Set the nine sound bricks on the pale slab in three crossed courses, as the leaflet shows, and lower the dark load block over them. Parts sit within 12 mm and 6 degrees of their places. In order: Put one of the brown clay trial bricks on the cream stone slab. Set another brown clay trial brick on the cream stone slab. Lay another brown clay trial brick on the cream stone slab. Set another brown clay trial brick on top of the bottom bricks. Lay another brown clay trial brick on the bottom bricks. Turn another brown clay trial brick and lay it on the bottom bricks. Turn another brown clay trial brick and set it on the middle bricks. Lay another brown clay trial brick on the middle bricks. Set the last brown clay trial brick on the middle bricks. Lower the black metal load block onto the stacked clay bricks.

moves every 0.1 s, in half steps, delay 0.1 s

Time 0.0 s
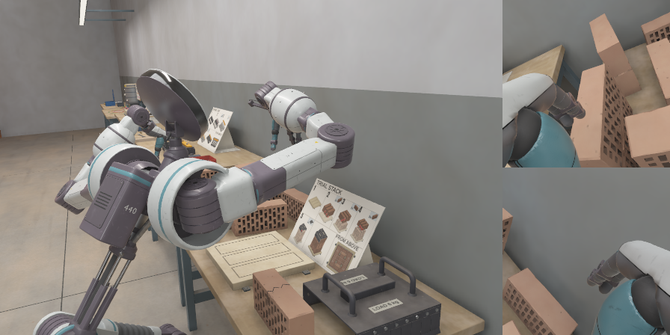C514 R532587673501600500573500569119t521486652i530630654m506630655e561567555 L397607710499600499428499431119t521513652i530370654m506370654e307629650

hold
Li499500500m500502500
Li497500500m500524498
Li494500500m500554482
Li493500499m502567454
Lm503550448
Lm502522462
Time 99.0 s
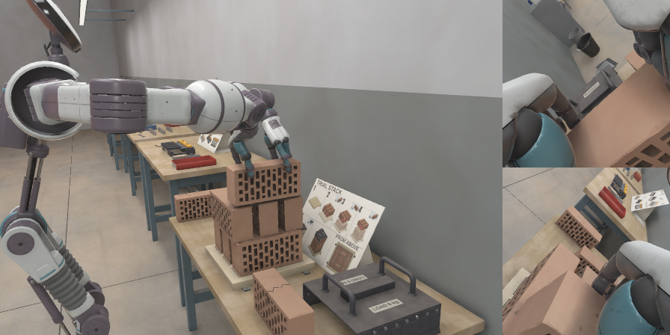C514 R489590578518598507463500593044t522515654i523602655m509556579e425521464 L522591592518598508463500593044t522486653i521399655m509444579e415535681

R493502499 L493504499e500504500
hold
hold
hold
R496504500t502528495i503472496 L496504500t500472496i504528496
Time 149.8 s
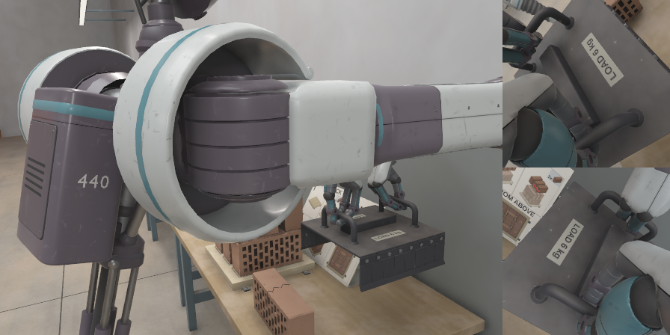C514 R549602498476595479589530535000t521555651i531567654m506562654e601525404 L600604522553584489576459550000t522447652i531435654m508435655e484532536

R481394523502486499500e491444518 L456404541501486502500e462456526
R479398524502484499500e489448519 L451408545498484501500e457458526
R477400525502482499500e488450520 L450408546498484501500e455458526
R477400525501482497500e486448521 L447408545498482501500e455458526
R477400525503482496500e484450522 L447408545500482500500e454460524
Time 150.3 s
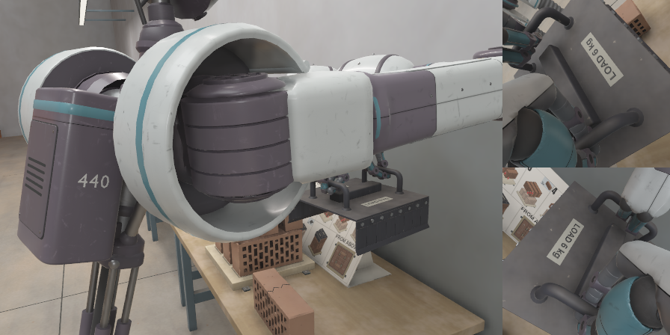C514 R544582504479595475582531547000t521555651i531567654m506562654e598514409 L591584535553584497569459560000t522447652i531435654m508436655e473522543

R477402525504482498500e485450519 L447410545500482500500e454462519
R478402527502482499500e482452518 L448408543498482501500e455462518
R480400526502482499500e482450518 L448408543498482501500e458460515
R480400526504484498500e482454518 L446408544498482501500e457462513
R478402527504482498500e481454519 L444410544500482500500e457464513
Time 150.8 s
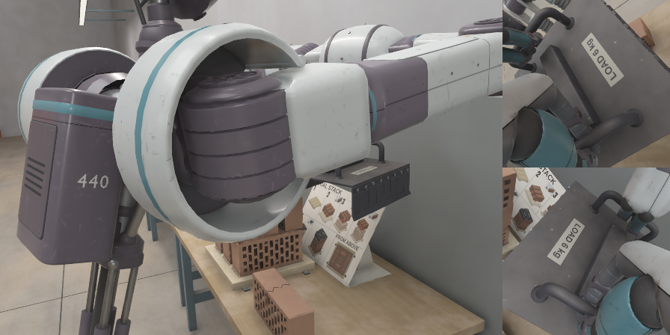C514 R538563511483595472574531560000t521555651i531567654m506562654e594504414 L580565549553585505558459570000t522447652i531435654m508436655e461513547

R477408530504480498500e480458522 L441414546500480500500e455464512
R474416533504478498500e477464525 L436426551498478501500e450470512
R474428536504478498500e475470526 L432436555498478501500e448476513
R474438541504476498500e476476528 L429446559500476500500e443482511
R472450541504476498500e474482529 L425454559500474500500e439486513
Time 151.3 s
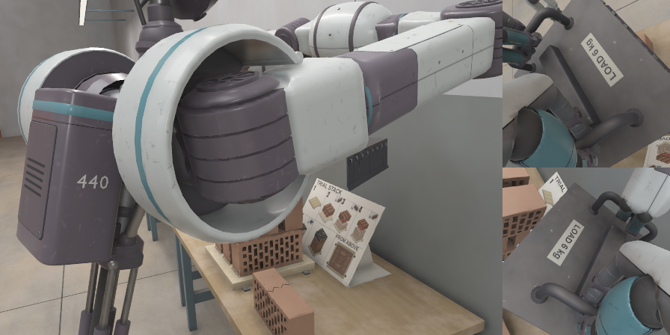C514 R533549519489595470561531573000t521555651i531568654m506562654e589497420 L566551565551585515544459580000t522447652i531435654m508436655e449507551

R473458543504474498500e475488531 L425464559500474500500e440490510
R473464543504474498500e475492531 L424472557500474500500e440494510
R474466545504474500500e475494531 L423474555500474500500e441496508
R474468545504474500500e475496531 L423474555500472500500e440496506
R475468547506474499500e474496532 L422474554500472500500e442496505
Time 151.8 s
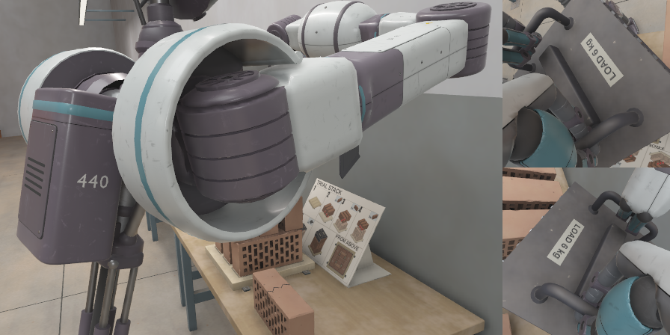C514 R526547531496594467542532585000t521555651i531568654m506562654e583496429 L549548584546585527524459588000t522447652i531435654m508436655e433506554

R473468548505474497500e472498533 L421474552500474500500e445496503
R474466549505474497500e468496534 L421472552500474500500e446496501
R475466551504474500500e466496535 L421472552499472498500e448494500
R475468551504472500500e466498535 L420474550499472498500e452496498
R473470552504472500500e463500537 L421476547500472500500e453498497
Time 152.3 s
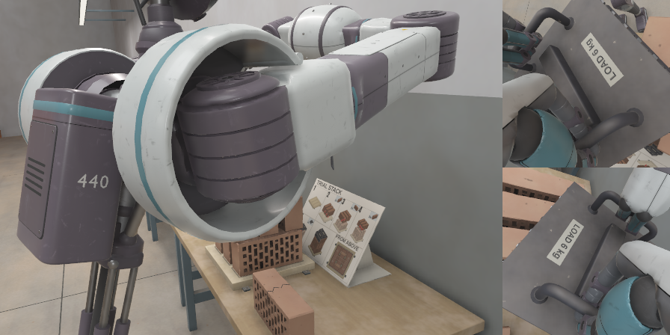C514 R521546545503594467520532593000t521555651i531568654m506562654e575498439 L530548602538585537502459591000t522447652i531435654m508436655e418506554

R472468555506472499500e458496537 L421472547500472500500e453496497
R475466556506474499500e455478534 L421472547500472500500e456496493
R473466557506472499500e449470533 L420472546500472500500e459498494
R471464558506472499500e445482537 L419470544500472500500e460496491
R472468559504472500500e439500543 L418472542499472498500e460496491
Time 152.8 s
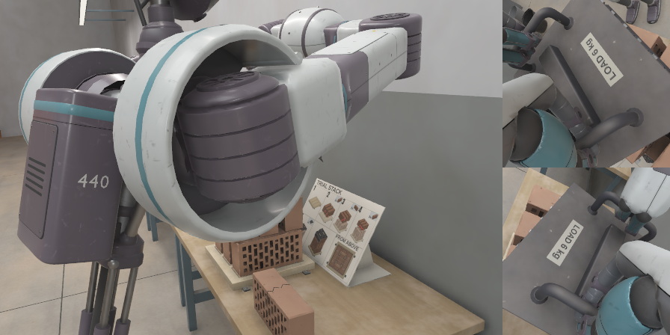C514 R515545561511594469496531595000t521555651i531568654m506562654e563497449 L510547618527585545479459589000t522447652i531435654m508436655e406507554

R473470561504472500500e437506544 L418474542501470497500e461498491
R471472562506472499500e431506545 L423474542502470499500e466498491
R472474559506472499500e424508544 L427476537500472500500e471498492
R475478547504478500500e423498539 L439480527500478500500e475496495
R480486531504484500500e440498528 L453488513502484499500e479498495
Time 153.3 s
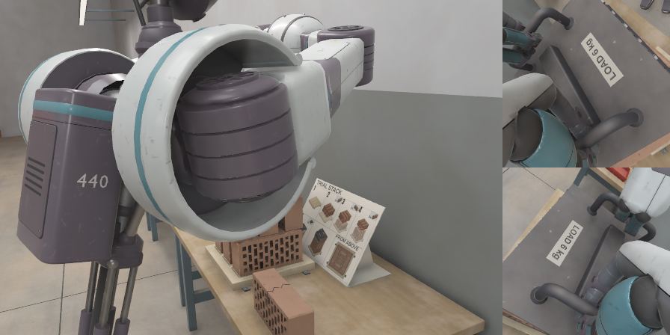C514 R509545579518595473472531591000t521555651i531568654m506563654e545500462 L490548633515585550457460581000t522447652i531435654m508436655e397508552

R486486512506490499500e465498516 L472488499502490499500e486498498
R495478498 L489478488
hold
R499470485504500500500
hold
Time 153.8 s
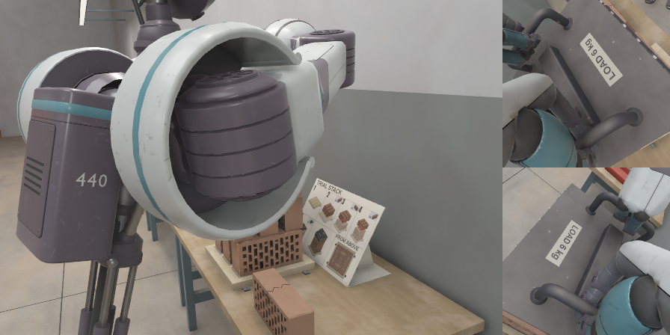C514 R508548584520595475467531589000t521555651i531568654m506563654e537502466 L485550636512585552453459578000t522447652i531435654m508436655e394508552

R492476488 L496478484
R489484488 L495486482
R487490484503502501500 L494492479
R490492480 L496494475499502498500
R493490481 L498492474
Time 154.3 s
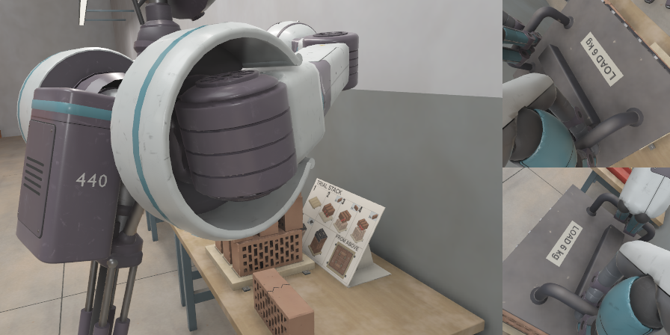C514 R507550583520595475468531590000t521556651i531568654m505563654e538503465 L485553636512585552453459578000t522447652i531435654m508435655e393509552

R496492484 L500492478
R496496488 L499494480
R495500489 L498500483
R493504490 L496506484
R495506489 L498506483
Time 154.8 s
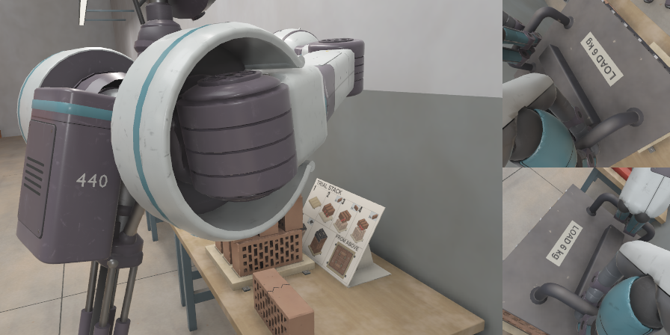C514 R507556582519595475468530590000t521555651i531568654m505563654e541506465 L485559635512585551453459579000t522447651i531435654m508435655e391511552

R496506488 L497506481
R496504488e509512495 L498506479
R495506487e512512496 L498506479e496506497
R495508487e510512497 L499506480e498504496
R497506490e505508497 L498506483e497504499
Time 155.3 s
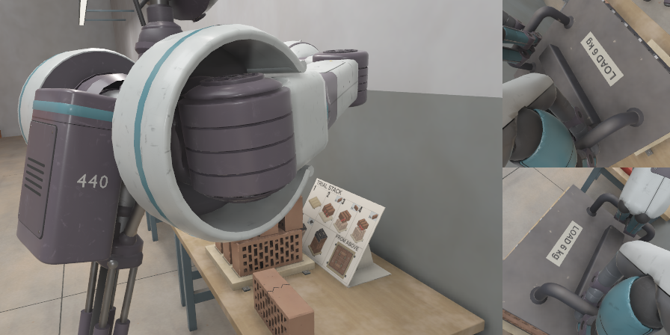C514 R507566581519595475468530590000t521555651i531568654m506563654e543512464 L485568634512585551453459579000t522447651i531435654m508435655e390515552

R495506491e504508498 L496506484e497504499
R494506492e504508498 L495508482e498506496
R493500490e504506498 L495502482e498504496
R495496489504500498500e503504496 L497496481e499502498
R495494489e502502499 L497494481e501502497
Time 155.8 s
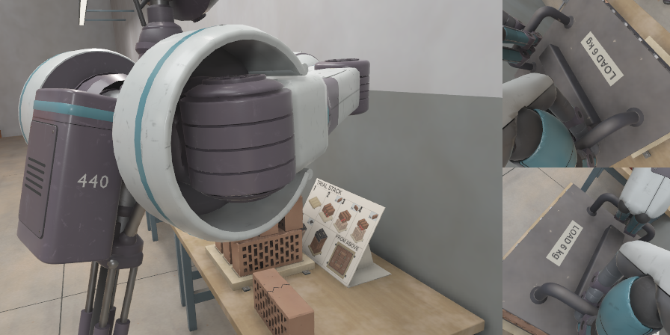C514 R507574581519595475468530590000t521555651i531568654m505563654e544516464 L486577635513585551453459579000t522447651i531436654m508435655e390517552

R495488491e502500499 L496494484e501504497
Re502498499 L496494484500500500500e500502500
Re504496498 Le498502501
Re504496498 Lt505471486m499511494
Re502496499 L495492487
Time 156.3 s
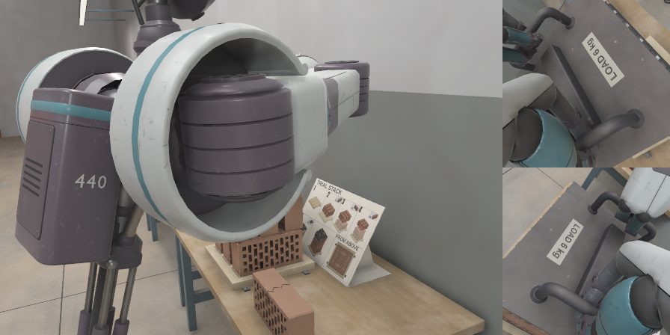C514 R507575581519595476468530590000t521556651i531567654m506563654e544517464 L486577634513585551453459579000t521448652i531437654m508437654e390517552

Re501494497 L495492487
Re501492497
R497504490t502514494i499489496m501495497e504494498 L497508490t503484494i498510496m500505497
Rt500501500i500499500m500499500 Lt501500500i500501500m501500500
R498500492500500500500t500499500i500501500m500501500 L497504490t500501500i500499500m500499501
Rt500498500m500501500 Li501499500m500498501
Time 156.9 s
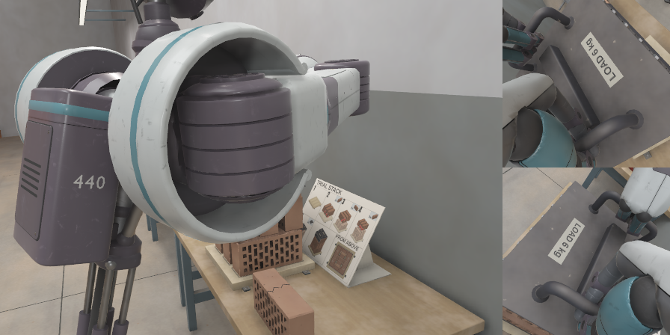C514 R507576581520595476468529590000t521556651i531568654m506562654e544517464 L485578634513585551453460579000t520450652i530437654m506438654e390518552

R500498496i500500499m500502500 Lt501498499i500498500m500498500
Rt500498500 Lt501498499m500497500
Rt500494501i500505500m500506500 Lt501502499i500494500m500494500
Rt500488501i499511500m500512500 Lt502508500i500490500m500489500
Rt500484502i499514501m500515500 Lt502513500i500487500m500487500
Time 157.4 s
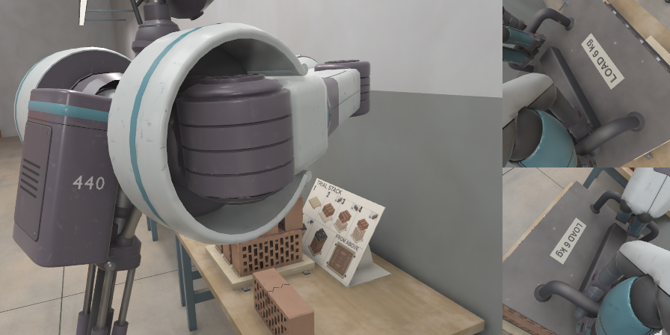C514 R507576580519595476468529590000t521553651i531571654m506565654e544517464 L486578633513585551453460579000t520454652i531435654m506434655e390518552

Rt500483502i499513501m500515501 Lt502517501i499486501m500486500
Rt500485501i500511500m500513500 Lt500514501i500481502m500487500
Ri500506500 Lt500508501i499479502
Ri500506500m500506500 Lt500502500i499478501m500493500
Ri500506501m500504501 Lt500499500i500478502m500495500
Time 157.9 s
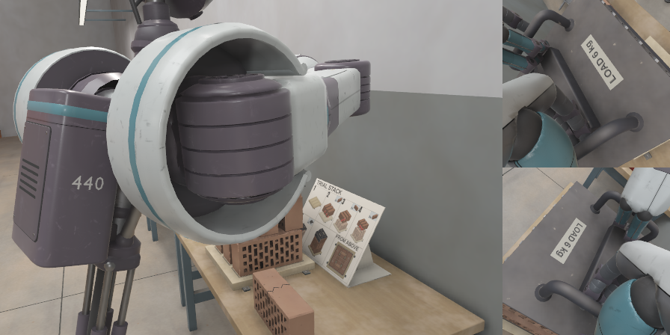C514 R507576580519595476468529590034t521531653i530586654m506585654e545517464 L485577633513585552453460578032t521472653i530424653m506415654e390518552

Rm500504501 Li500478503
Ri500506501 Li501477503
R499488503i500507501 L504500498i501476503m499497501
R499470503m500504501 L503482496i501475503
R498444501i500506501 L500456496i502476503m500499501
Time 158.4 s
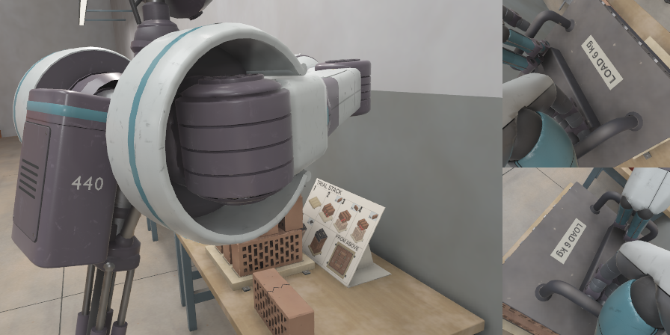C514 R507575580519595476468529590038t521529653i530588654m506588654e545517464 L485576633513585551453460578036t522472653i529418652m506411654e390518552

R495418491i500500501m500499500 L494426492m500502500e494472496
R483408471i500496500m500498500 L476408483
R469418448i500494500e525446478 L452416482i500512500m500502500
R455444433500498500500i500495499e538456474 L435440482i499517499
R447466428e543466469 L421462487500498500500i499516499
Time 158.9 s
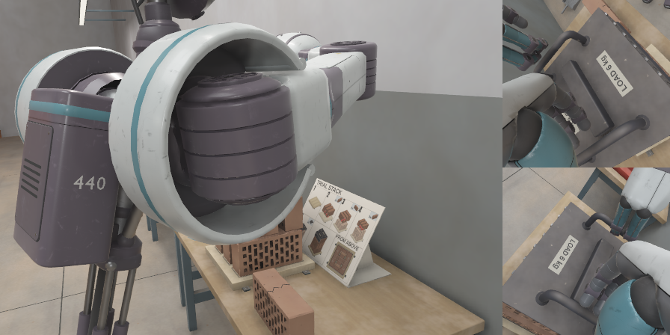C514 R504557574519595476468529590040t521529653i530590655m506588655e547507461 L481559631513585552453459579047t522472653i531396656m505412655e386513550

R448486430 L424482487
R455488438 L435484488498498501500i500503500
R469492453 L456490489
R486496478
R498498496498498501500
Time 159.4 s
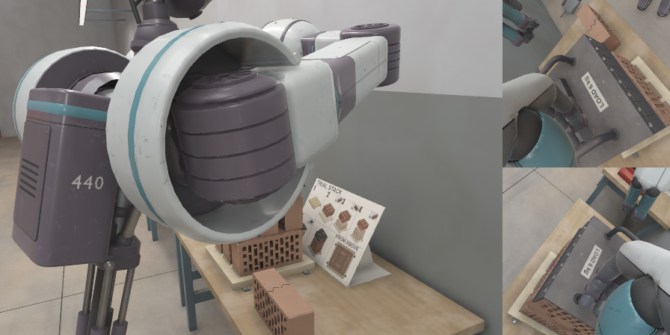C514 R492552558520595477468528590038t521529653i530587654m506588655e556501455 L463552627512585552452459578038t522471653i530412655m506412655e372513545

hold
R501502502498500501500
hold
hold
L496496497
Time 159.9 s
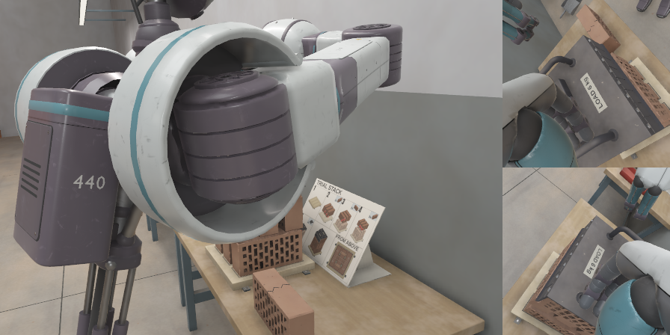C514 R492552557520595476467529590038t521529653i530587654m506588655e556501455 L463553628512585551452459578038t522471653i530413655m506412655e372513545

hold
hold
hold
hold
hold
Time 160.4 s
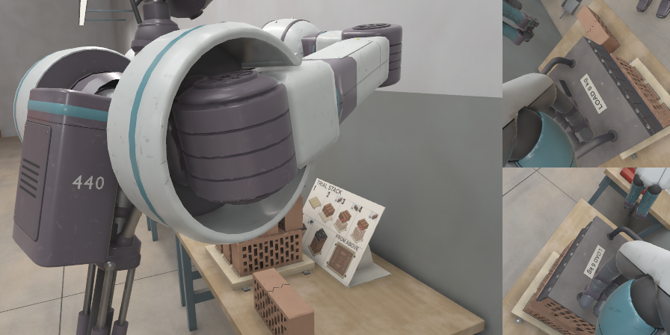C514 R492552557520595476467529590038t521529653i530587654m506588655e556501455 L462552627512585552452459578038t522471653i530413655m506412655e371513545

L499498498
hold
hold
hold
hold
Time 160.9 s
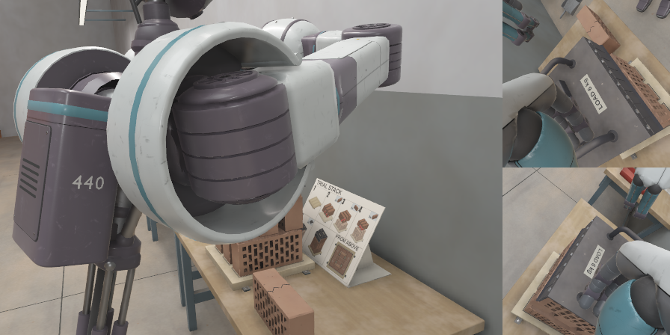C514 R492552557520595476467529590038t521529653i530587654m506588655e556501455 L462552627512585552452459578038t522471653i530413655m506412655e371513545

hold
hold
hold
hold
hold
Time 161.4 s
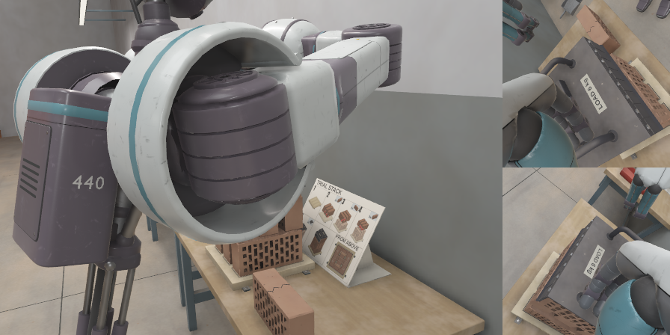C514 R492552557520595476467529590038t521529653i530587654m506588655e556501455 L462552627512585552452459578038t522471653i530413655m506412655e371513545

done
